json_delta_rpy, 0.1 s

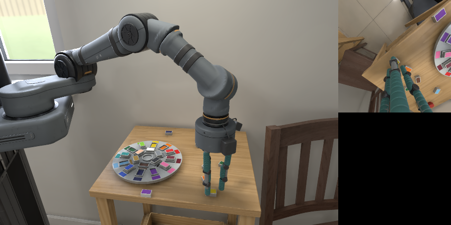R 542 -269 36, -1 0 -100, -92 40 1, 36. Base. Camera 307 -753 500, 22 89 -41, 97 -26 -4

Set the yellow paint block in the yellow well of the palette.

{"arm": {"position": {"x": 0.0, "y": 0.0, "z": -3.5}}}
